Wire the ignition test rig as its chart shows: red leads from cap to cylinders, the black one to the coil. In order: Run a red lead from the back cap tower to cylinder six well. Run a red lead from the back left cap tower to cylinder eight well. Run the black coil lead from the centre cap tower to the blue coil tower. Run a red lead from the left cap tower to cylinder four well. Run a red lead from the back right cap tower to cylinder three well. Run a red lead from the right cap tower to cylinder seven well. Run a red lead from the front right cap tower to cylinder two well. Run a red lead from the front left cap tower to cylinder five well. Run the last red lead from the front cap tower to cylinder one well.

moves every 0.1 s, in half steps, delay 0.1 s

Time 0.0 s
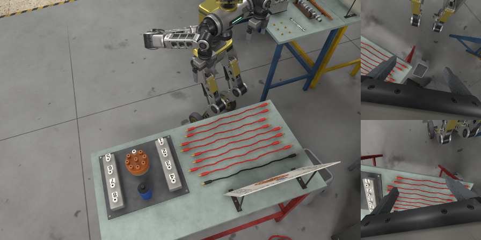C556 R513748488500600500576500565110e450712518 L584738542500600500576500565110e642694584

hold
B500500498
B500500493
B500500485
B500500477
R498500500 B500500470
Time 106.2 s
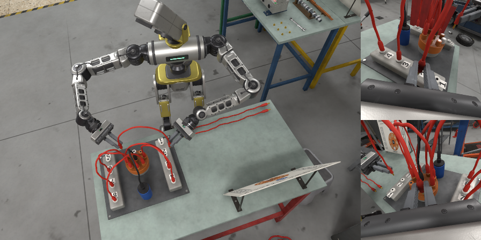C556 R409772401577542451446500416014e351743499 L463788410427542446440499580014e570756470

R533522480 L473522474
R524514486 L483516483
R511506494 L492508491
R504502499 L497504496
hold
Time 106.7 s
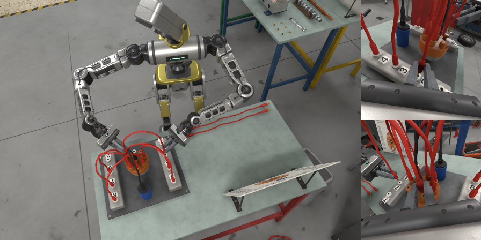C556 R415776397576542451446500416014e353745493 L458792405428542445439500579014e562760466

hold
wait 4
R498510500 L502510500
R498518498500500498500 L502520500
R500522498 L502522500
R500520500 L500518500498500502500
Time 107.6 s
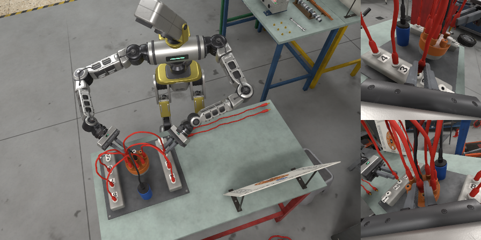C556 R415778397577542451446500416014e353746493 L458794405428542445439500579014e562761467

L500512500
hold
L502504500502500498500
hold
hold
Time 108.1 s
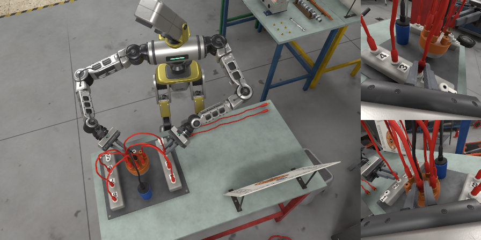C556 R415780397577541451446500416014e353747493 L458796405427541445440500580014e561764468

R500516498 L502514500
R500526500 L502526500
R500534498 L502536500
R500534500 L502534500
R500534498 L500534500
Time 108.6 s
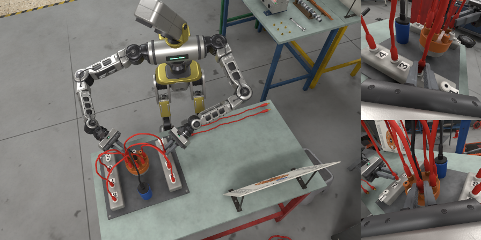C556 R415782397577540451446500416014e354748493 L458798405427539444440500580014e561767469

hold
L502526500
hold
R500524498 L502524500
R500512498 L502512500
R500500498 L502502500
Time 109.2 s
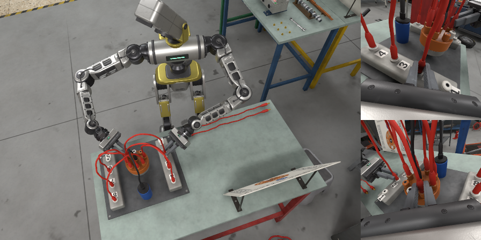C556 R415783397577540451446500416014e354749493 L458799405427539444440500580014e561768469

R500498498 L502498500
hold
hold
R498498500498502500510 L502498500500500500510
R498498500498502500507 L502498500500500500507
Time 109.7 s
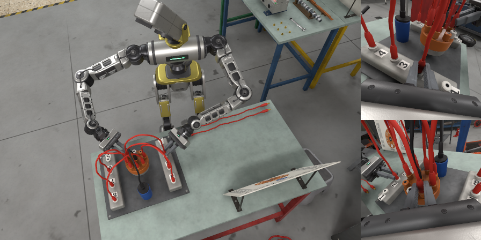C556 R415783397577541451446500416015e354748493 L458799405427541445440500580014e561766468

hold
hold
R494498503 L505498505e508490499
R484494511 L517494513502500498500e519488503
R471480519502500502500 L528480521e532486511
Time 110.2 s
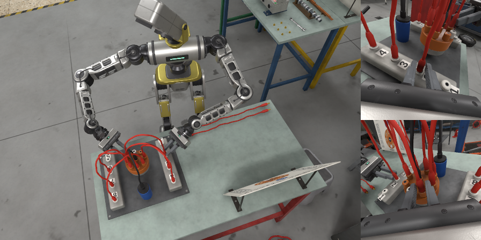C556 R414782398576541450446500416021e353748493 L459799405428541445439500580021e562765468

R462458525 L535458528e545470512
R466444528501498504503 L546442532502500498503e555450515
R479446532500496510500 L561438538505502491500
R506466535501492518500 L577452543507504484500
R535496537505488528500 L587476546512506478500
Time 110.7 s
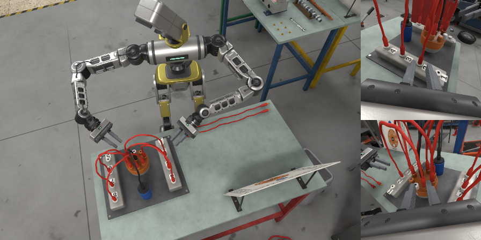C556 R407771405575546452447497415024e350741501 L472786414429546446440501580024e575754472

R553518533506484533500 L593494545516506475500
R558524532504484534500e502502486 L595500544516506473500e551420546
R557524533504486534500e507500472 L595502546515506471500
R557522533504486534500 L595502546515506471500
R558520530504484534500 L595504546517506471500
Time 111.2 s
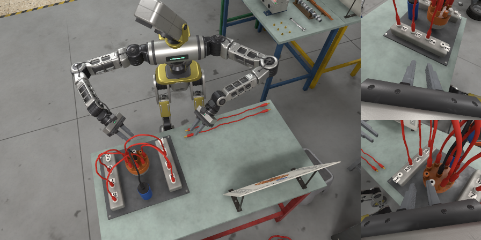C556 R422776416561571465463486408024e352741496 L500784427443570458445505583024e592732487

R558522530504484534500 L596504548517506471500
R556522531504484536500 L596504550517506471500
R556522531504486536500 L596506550517506471500
R558520528504486534500 L596506550517506469500e521490551
R559520526504486534500 L596508550517506469500e519494549
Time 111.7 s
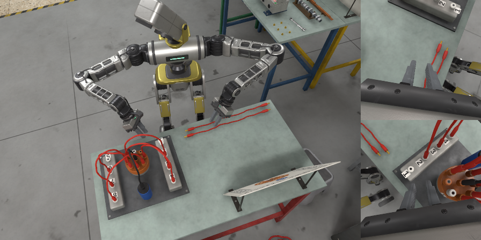C556 R437781423541588475480481404024e357742484 L524785439460587471450507587024e600729500

R559522526504484534500 L596510550517506469500e517500548
R561524526504484534500 L598514552517506469500e515502548
R563524525504486534500 L598516552519506468500
R563526525504486534500 L600518551519506468500
R565528525504484534500 L602522551519506468500
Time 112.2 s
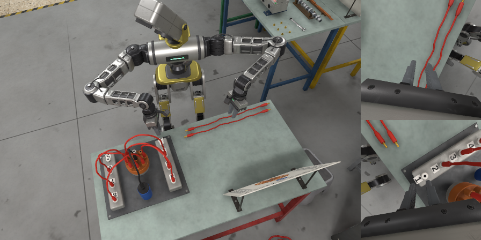C556 R453787430514597482500482402024e375742463 L550788453486598486457506590024e605729514

R567530525504484536500 L602524551516506467500
R569530522504486536500 L602528551516506467500
R573534522504486534500 L602532551518506466500
R573536524504486532500 L604538549519506468500
R575538523504486532500e632490487 L602540547519506468500
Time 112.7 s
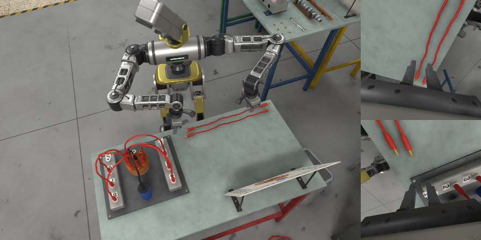C556 R472796436483598487519490402024e406741448 L577796466515599501464504593024e607735526

R571538520503486530500e624482499 L595540544517506471500
R562534516502488524500e611494509 L582536536514504473500
R549528514503490518500e586494513 L564530527510504478500
R536520510502494514500e568490515 L546522518507502484500
R523512504499496508500 L528514511505502491500
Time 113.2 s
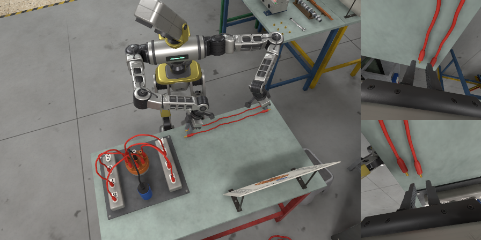C556 R488805440462592487530499405024e437739448 L599805476537592512468500595024e607738533

L513506506
R500502500 L502500502
hold
hold
R502516500502500500500 L500516500
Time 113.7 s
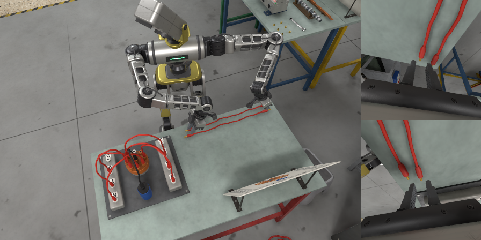C556 R490806440460591486532499405024e442739449 L601806477540591513469500595024e607739534

R502532502 L500532498500498498500
R502542502 L500542498
R500540500 L498540498
R500534500 L498534500
R500526500 L500524500
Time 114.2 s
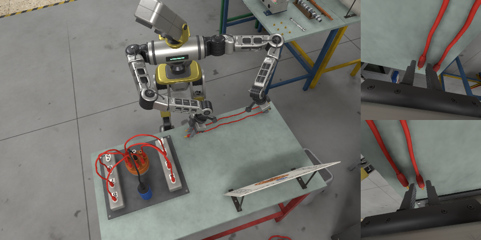C556 R491815440460591487532500405024e444743450 L601815477541590514468500595024e607739531

L500512502
R500504500 L500504500
hold
hold
R500500500500500500476 L500500500500500500476
hold
